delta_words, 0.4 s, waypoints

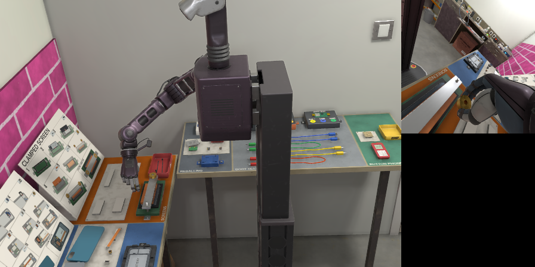R -324 991 1300, -1 100 0, 7 0 -100, 22, tips 13 21 104, 20 56 105, 6 55 105, -8 35 48, -18 35 43. Base. Camera 1072, -4 51 86, 100 8 0

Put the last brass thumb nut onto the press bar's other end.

R right 34 down 3 near 51 ccw 16 close 15t501515496i499493498m500492497r500499501l501499501 B500500500
